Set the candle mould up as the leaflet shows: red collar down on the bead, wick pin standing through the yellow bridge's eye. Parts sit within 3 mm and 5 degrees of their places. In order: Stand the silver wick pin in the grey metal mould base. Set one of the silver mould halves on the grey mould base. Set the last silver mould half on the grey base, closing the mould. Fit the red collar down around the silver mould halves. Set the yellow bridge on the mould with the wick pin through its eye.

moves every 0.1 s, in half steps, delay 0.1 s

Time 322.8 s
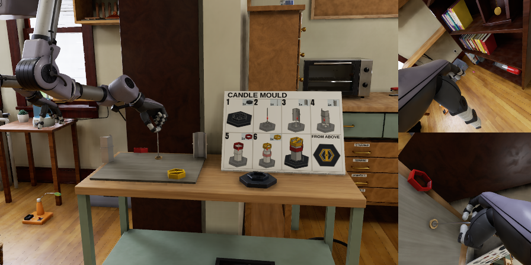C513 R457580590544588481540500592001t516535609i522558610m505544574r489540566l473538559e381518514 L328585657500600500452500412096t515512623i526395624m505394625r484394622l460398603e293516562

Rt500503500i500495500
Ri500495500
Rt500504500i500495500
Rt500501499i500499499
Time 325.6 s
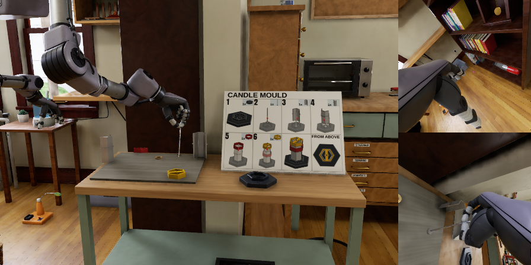C513 R483572571541587474562494578000t515539608i521552609m505545565r488542557l472540552e406510499 L328585657500600500452500412096t515512623i526395624m505394625r484394622l460398603e293516562

R602494426503530495500
R604494425503530495500
R605494423504530493500
R603494424504530493500
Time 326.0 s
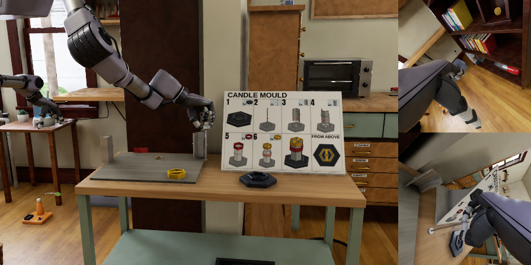C513 R506571555537587468577490562000t515539608i521552609m505545565r488542557l472540552e426499493 L328585657500600500452500412096t515512623i526395624m505394625r484394622l460398603e293516562

R602494426505530496500
R600494427505530496500
R597494429503528495500
R589498434503526495500
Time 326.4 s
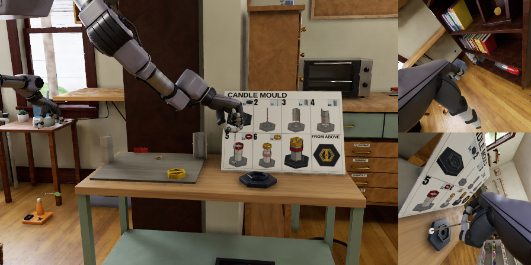C513 R529570538532587463589485543000t515539608i521552609m505545565r488542557l472540552e439492495 L328585657500600500452500412096t515512623i526395624m505394625r484394622l460398603e293516562

R571508446502520497500
R551520462501514498500
R525532480501508498500
R507536493
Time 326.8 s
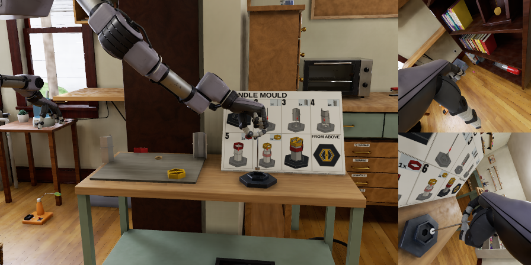C513 R543572528528588461594483530000t515539608i521552609m505545565r488542557l472540552e444494502 L328585657500600500452500412096t515512623i526395624m505394625r484394622l460398603e293516562

R497526501
R498512503498500499500
R499502502
hold
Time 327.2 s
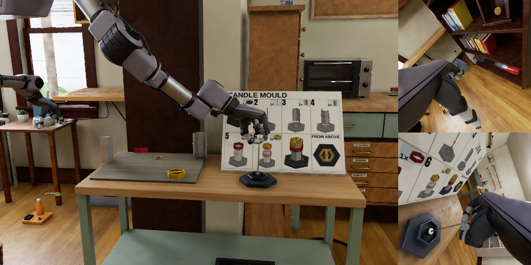C513 R544576527529587461594482529000t515539608i521552609m505545565r488542557l472540552e443499507 L328585657500600500452500412096t515512623i526395624m505394625r484394622l460398603e293516562

hold
R500500500
hold
hold
R498502499503500499500
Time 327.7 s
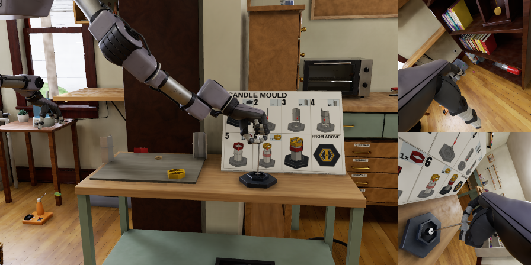C513 R543576527529587460594482529000t515539608i521552609m505545565r488542557l472540552e443499507 L328585657500600500452500412096t515512623i526395624m505394625r484394622l460398603e293516562

R499502497504498501500
R499502497504496501500
R499502497504498498500
R498508499
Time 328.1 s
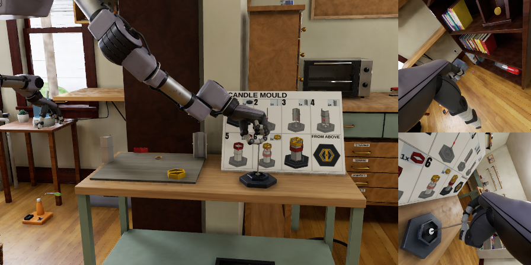C513 R543577527529588463594481530000t515539608i521552609m505545565r488542557l472540552e443498506 L328585657500600500452500412096t515512623i526395624m505394625r484394622l460398603e293516562

R498514499
R499514502
R500512500
R500508500
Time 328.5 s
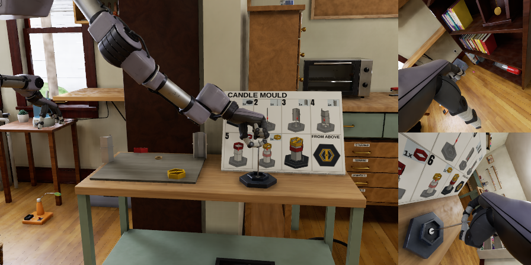C513 R543579527530588464593480530000t515539608i521552609m505545565r488542557l472540552e442500508 L328585657500600500452500412096t515512623i526395624m505394625r484394622l460398603e293516562

hold
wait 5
R501498498
hold
hold
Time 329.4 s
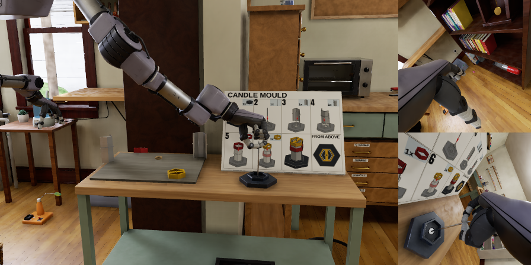C513 R543580527530588464593480530000t515539608i521552609m505545565r488542557l472540552e442500509 L328585657500600500452500412096t515512623i526395624m505394625r484394622l460398603e293516562

hold
Rt502502500i500497500r500501500
Rt501496506i501508510m500499501
Rt498475516i502530517m500499504r500499503l500500501
Rt498460515i504546514m500499507r500499505l500499504
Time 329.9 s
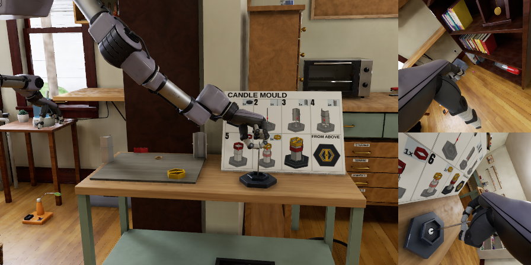C513 R543580527530588464593480530000t516537612i522556616m505544565r488543557l472540552e442500509 L328585657500600500452500412096t515512623i526395624m505394625r484394622l460398603e293516562

Rt500457508i504542505m500499508r500499505l500499505
Rt501474501m500500506r500499506l500499505
Rt501487498i501509498l500499504
Rt500494498
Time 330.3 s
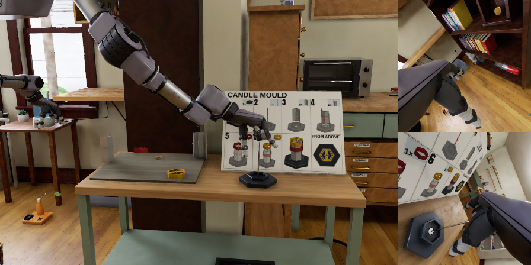C513 R543580527530588464593480530065t515492624i526602626m505543574r489541564l473538558e442500509 L328585657500600500452500412096t515512623i526395624m505394625r484394622l460398603e293516562

Rt500496499
R500494500t500505501i500496501
R500480500t500510501i499492501
R500466500t500513501i499489501
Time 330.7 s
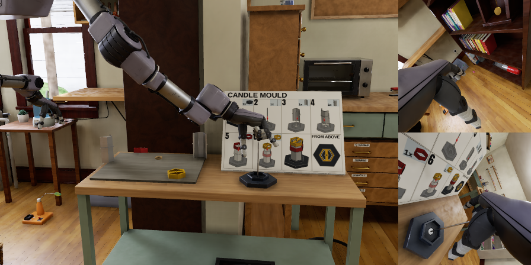C513 R543579527530588464593480530067t515491624i526602625m505544574r489540566l473538559e442500508 L328585657500600500452500412096t515512623i526395624m505394625r484394622l460398603e293516562

R500456500t500512500i499489500
R486456507502498504500t500511500i499490500
R460460524503494509500t500511500i499490500
R432470541507488514500t500511500i499489500
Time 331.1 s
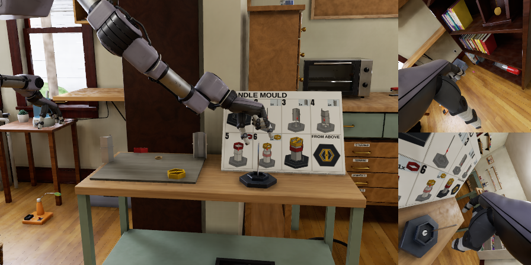C513 R541569528529589465593482531044t515507624i524588626m505544574r489540566l473538559e444492500 L328585657500600500452500412096t515512623i526395624m505394625r484394622l460398603e293516562

R415482557510484518500t500511500i499489500
R410490568510482521500t500510500i499489500
R411494578512480522500t500508500i499489500
R418498585513478520500t500507500i499489500
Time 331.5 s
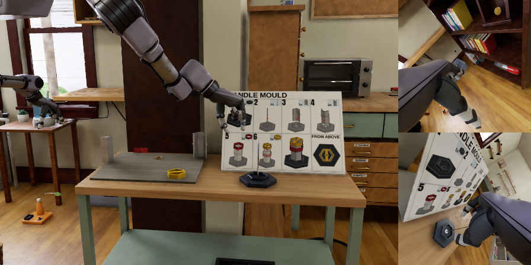C513 R522566541521594475591491542025t515519625i523575626m505544574r489540566l473538559e446479490 L328585657500600500452500412096t515512623i526395624m505394625r484394622l460398603e293516562

R427504589513476520500t500508500i499489500
R435508599514472519500t500509500i500494500
R445514602516472515500t500504500i500496500
R454518603517472514500t500504500i500498500
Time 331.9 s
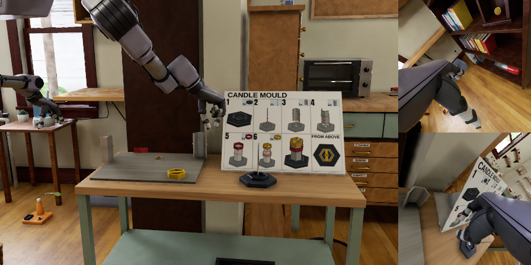C513 R506567562511598487582499558010t515528625i522563626m505544574r489540566l473538559e443482490 L328585657500600500452500412096t515512623i526395624m505394625r484394622l460398603e293516562

R462522605518472512500t500503499i499494499m500500499
R472522597515474510500t500501500i500499500m500500501
R480522585513478506500t500501500m500500501
R488518566511482505500m500500501
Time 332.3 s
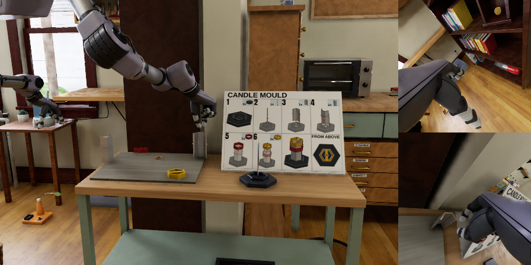C513 R498572584504600500569497573006t515531624i522560626m505543574r489540566l473538559e435500500 L328585657500600500452500412096t515512623i526395624m505394625r484394622l460398603e293516561

R494514546509488504500i500501500
R497508529506492502500m500500499
hold
hold
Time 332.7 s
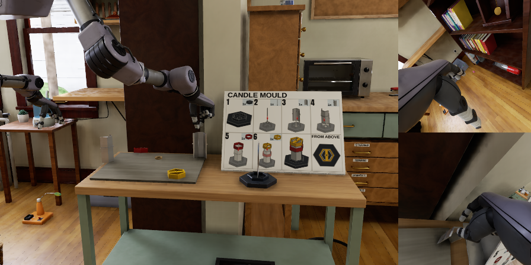C513 R496575594501600506562495578006t515531625i522561626m505544575r489540566l473538559e432507509 L328585657500600500452500412096t515512623i526395624m505394625r484394622l460398603e293516562

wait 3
R500500500
hold
hold
R500512500
